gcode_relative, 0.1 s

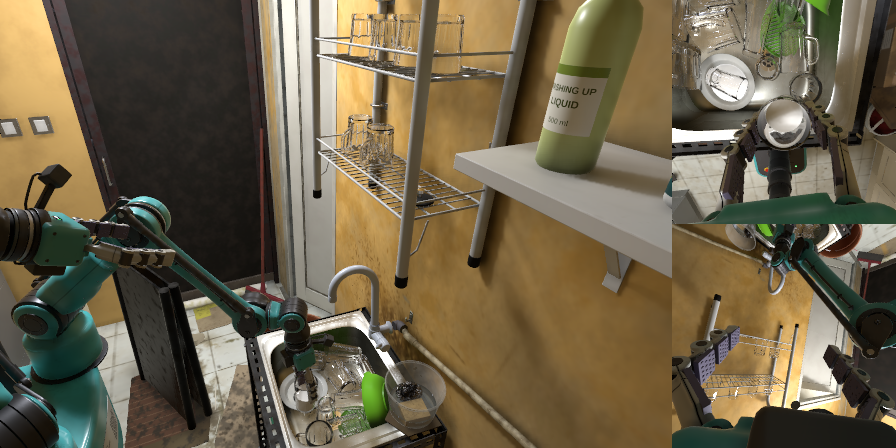R 308 -159 1467, 75 44 -50, -50 86 1, 116. L 588 -67 891, 8 -5 -100, 12 -99 6, 62. Camera 366 -763 1792, 36 80 -48, 92 -40 1

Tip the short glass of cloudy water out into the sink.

T2 G91 G1 X-2.0 Y-9.2 Z2.0 A-2.7 B2.3 C5.3 S52.4
